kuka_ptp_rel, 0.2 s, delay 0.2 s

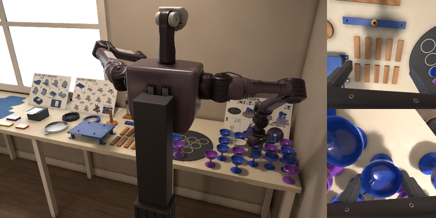R joints 87 72 -125 96 -52 -5 62, 388 -420 74, 0 0 -100, -77 64 0, 71. L joints 116 49 -131 86 -70 18 123, 531 354 266, 0 0 -100, 0 -100 0, 110. Torso joints 912. Base. Camera -888 -314 877, 86 30 -41, 33 -94 -1

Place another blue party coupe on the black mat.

R: PTP_REL {A1 3.09, A2 2.71, A3 1.75, A4 2.86, A5 -4.84, A6 -0.13, A7 -0.48}
R: GRIP(63.6)
L: PTP_REL {A1 0.02, A2 0.03, A3 0.00, A4 0.05, A5 -0.01, A6 -0.02, A7 0.01}
